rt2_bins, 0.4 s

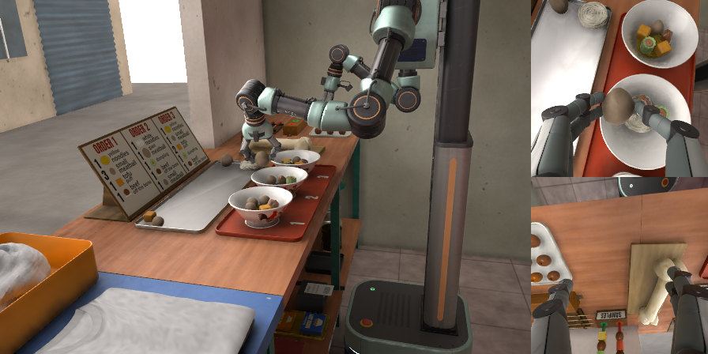R 363 -231 997, 24 0 -97, 3 100 0, 126, tips 0 -75 146, 12 74 147, -12 74 147. L 457 322 967, 7 -46 -89, -99 -17 1, 40, tips 0 29 145, 12 -28 146, -12 -29 146. Base. Camera 7 1610 1380, 31 -89 -33, -95 -31 -5

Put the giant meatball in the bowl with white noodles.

0 128 128 128 128 128 128 0 128 128 128 128 128 128 128 128 128 90 149 101 121 126 101 204 128 128 128 128 128 128 128 128 128 128 128 128
